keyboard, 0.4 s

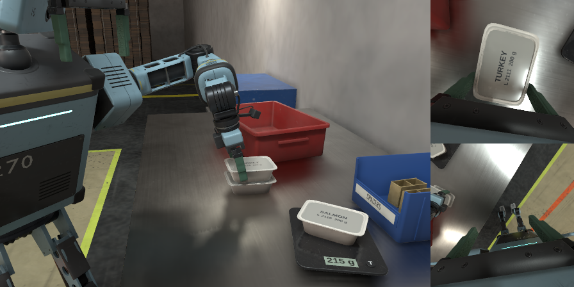R -213 49 617, 0 100 0, -60 0 -80, 110. L 64 381 850, 24 97 4, 15 1 -99, 106. Camera 453, 0 34 94, 100 0 0

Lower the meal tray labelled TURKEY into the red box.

L> r6 x21
